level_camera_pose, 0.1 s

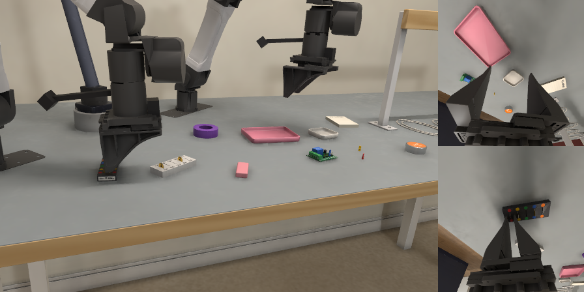R -180 255 605, 5 100 0, -20 1 98, 12. L 194 171 944, 0 100 -1, 51 1 86, 75. Camera 281, 2 33 94, 100 -5 0
R455564401505600500480501598012 L549543486500600499551501586075

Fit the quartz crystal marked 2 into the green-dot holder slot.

R454563401504600500479501598012
